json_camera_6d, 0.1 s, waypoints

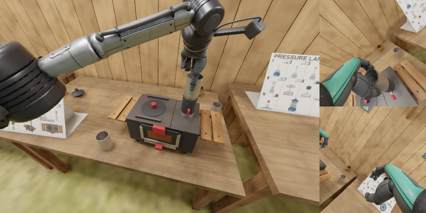R 484 -69 178, -4 38 92, -4 -92 38, 46, tips 16 16 124, 24 77 126, 6 77 125, -10 40 66, -21 40 59. L 120 -89 408, 0 75 66, -28 63 -72, 47, tips 15 -10 125, 23 -72 126, 7 -72 125, -10 -43 56, -22 -42 51. Base. Head -3 26. Camera 535, 1 -76 -65
{"right": {"position": [0.484, -0.069, 0.178], "rotation": [-0.998, 0.026, -0.049, -0.043, -0.924, 0.379], "gripper": 0.046, "thumb": [0.016, 0.016, 0.124], "index": [0.024, 0.077, 0.126], "middle": [0.006, 0.077, 0.125], "ring": [-0.010, 0.040, 0.066], "little": [-0.021, 0.040, 0.059]}, "left": {"position": [0.120, -0.089, 0.408], "rotation": [0.959, 0.189, -0.213, -0.285, 0.629, -0.723], "gripper": 0.047, "thumb": [0.015, -0.010, 0.125], "index": [0.023, -0.072, 0.126], "middle": [0.007, -0.072, 0.125], "ring": [-0.010, -0.043, 0.056], "little": [-0.022, -0.042, 0.051]}, "base": [0.000, 0.000, 0.000], "head": [-0.049, 0.450]}

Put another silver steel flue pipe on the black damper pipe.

{"right": {"position": [0.484, -0.069, 0.177], "rotation": [-0.999, 0.029, -0.046, -0.044, -0.926, 0.375], "gripper": 0.046, "thumb": [0.015, 0.016, 0.124], "index": [0.024, 0.078, 0.126], "middle": [0.006, 0.077, 0.125], "ring": [-0.010, 0.040, 0.065], "little": [-0.022, 0.040, 0.059]}, "left": {"position": [0.120, -0.085, 0.414], "rotation": [0.959, 0.188, -0.212, -0.284, 0.632, -0.721], "gripper": 0.033, "thumb": [0.019, -0.053, 0.113], "index": [0.021, -0.050, 0.120], "middle": [0.006, -0.053, 0.119], "ring": [-0.010, -0.043, 0.055], "little": [-0.021, -0.041, 0.051]}, "base": [0.000, 0.000, 0.001], "head": [-0.044, 0.452]}
